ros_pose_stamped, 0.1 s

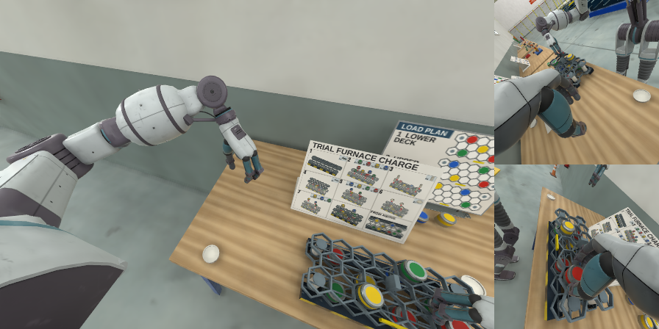R 302 -416 143, 0 -1 -100, 49 87 0, 42, tips 22 27 153, 34 90 155, 8 89 154. L 495 180 240, 0 0 -100, 35 94 0, 57, tips 21 -19 153, 34 -96 155, 9 -97 154. Base. Head 20 46. Camera 136 27 674, 65 24 -72, 34 -94 0
right_pose: {position: {x: 0.3016, y: -0.4165, z: 0.1431}, orientation: {x: 0.255, y: 0.967, z: -0.002, w: 0.002}}
right_gripper: {position: 0.0421}
right_thumb: {thumb_x: 0.0222, thumb_y: 0.0268, thumb_z: 0.1534}
right_index: {index_x: 0.0339, index_y: 0.0897, index_z: 0.1549}
right_middle: {middle_x: 0.0081, middle_y: 0.0888, middle_z: 0.1544}
left_pose: {position: {x: 0.4955, y: 0.1801, z: 0.2398}, orientation: {x: -0.178, y: -0.984, z: -0.002, w: 0.000}}
left_gripper: {position: 0.0567}
left_thumb: {thumb_x: 0.0211, thumb_y: -0.0193, thumb_z: 0.1532}
left_index: {index_x: 0.0336, index_y: -0.0960, index_z: 0.1546}
left_middle: {middle_x: 0.0089, middle_y: -0.0966, middle_z: 0.1543}
base: {forward: 0.0000, left: 0.0000, turn_left: 0.000}
head: {pan: 0.347, tilt: 0.803}

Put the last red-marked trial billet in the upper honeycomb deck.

right_gripper: {position: 0.0453}
right_thumb: {thumb_x: 0.0230, thumb_y: 0.0252, thumb_z: 0.1534}
right_index: {index_x: 0.0341, index_y: 0.0919, index_z: 0.1549}
right_middle: {middle_x: 0.0080, middle_y: 0.0911, middle_z: 0.1546}
left_pose: {position: {x: 0.4953, y: 0.1804, z: 0.2396}, orientation: {x: -0.178, y: -0.984, z: -0.002, w: 0.000}}
left_gripper: {position: 0.0565}
left_thumb: {thumb_x: 0.0211, thumb_y: -0.0189, thumb_z: 0.1532}
left_index: {index_x: 0.0333, index_y: -0.0967, index_z: 0.1546}
left_middle: {middle_x: 0.0094, middle_y: -0.0966, middle_z: 0.1546}
base: {forward: -0.0001, left: 0.0001, turn_left: 0.000}
